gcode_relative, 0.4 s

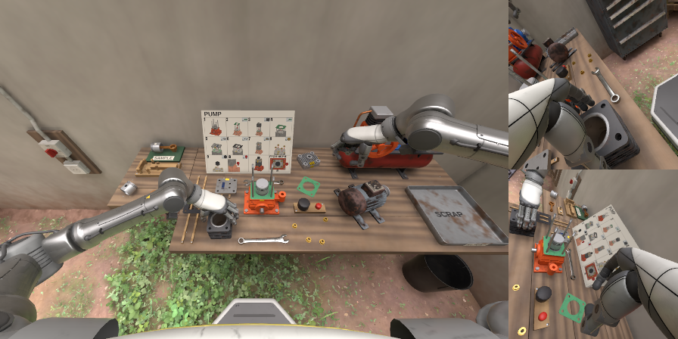R 548 -296 278, 0 0 -100, 61 79 0, 14, tips 16 29 122, 18 72 124, 7 47 80, -11 43 71. L 440 131 73, -4 0 -100, -4 100 0, 99, tips 9 7 134, 25 -109 136, 6 -109 136, -11 -109 131. Base. Head 0 49. Camera 133 -1 713, 66 0 -75, 0 -100 0

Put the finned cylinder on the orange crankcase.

T1 G91 G1 X0.0 Y0.0 Z0.0 A0.0 B0.0 C0.0 S13.9
T2 G91 G1 X0.0 Y-0.7 Z-1.2 A0.0 B0.0 C0.0 S99.2
